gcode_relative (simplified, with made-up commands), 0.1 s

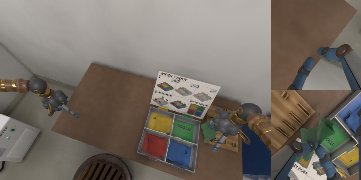R 598 -651 234, -1 1 -100, 0 100 1, 0, tips 0 -7 179, 124 0 174, 0 11 180, -124 0 174. L 456 332 167, 0 0 -100, -97 24 0, 16, tips 0 18 179, 146 0 158, 0 -18 179, -146 0 157. Base. Camera 257 -259 1090, 45 15 -88, 31 -95 0

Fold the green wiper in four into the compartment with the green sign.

T1 G91 G1 X1.1 Y-9.4 Z-8.7
T2 G91 G1 X0.0 Y0.0 Z0.0 A0.0 B0.0 C0.0 S16.0
